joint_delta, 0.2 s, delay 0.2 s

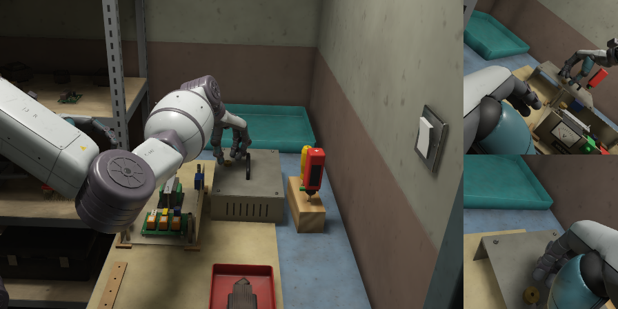R joints 55 43 -53 100 35 -68 42, 743 -194 931, 0 0 -100, 99 10 0, 33, tips 22 31 153, 33 84 155, 9 84 154. L joints -11 32 -14 130 54 -31 43, 416 43 936, 7 -92 -39, -100 -7 0, 105, tips 21 5 153, 30 -121 155, 6 -121 154. Torso joints 554. Base. Camera 76 -1203 1549, 50 74 -45, 84 -54 3

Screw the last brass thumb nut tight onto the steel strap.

R490493497492486511503501t500500500i501499500m500500500 Lt500500500m500500500 B500500500
